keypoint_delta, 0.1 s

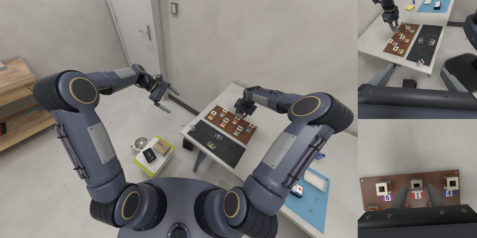R 416 614 521, 18 96 20, 74 0 -67, 47. L -32 456 473, 73 67 -13, -39 25 -88, 110. Camera 689, 0 79 62, 100 0 0

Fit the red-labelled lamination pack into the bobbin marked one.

R500505500508500493493500507 L500500500
